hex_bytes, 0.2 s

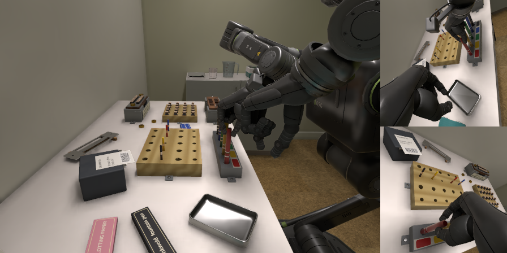R 118 256 579, 0 100 0, -82 0 57, 4, tips 15 33 125, 16 61 126, 6 44 74, -10 40 66, -21 39 60. L 139 178 338, 0 100 0, 57 0 -82, 6, tips 15 -32 124, 15 -61 125, 6 -44 74, -10 -40 66, -21 -39 60. Base. Camera 402, 0 39 92, 100 -1 0

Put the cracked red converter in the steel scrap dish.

7FA80B7F97FD804778FFF8008237FB8007F18018008008008008008008008008008057FA7FD800800800EF6800800800800800800800800800800800800800800800800800800
